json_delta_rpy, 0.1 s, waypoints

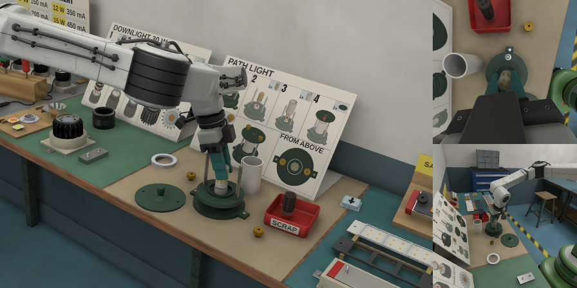R 732 -372 947, 4 -33 -94, -99 -13 0, 26. Camera -275 -771 1552, 83 35 -44, 43 -90 10

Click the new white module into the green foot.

{"arm": {"position": {"x": 0.1, "y": 0.1, "z": -9.3}, "rotation": {"roll": 0.3, "pitch": 0.0, "yaw": 0.0}, "grip": 0.00}}
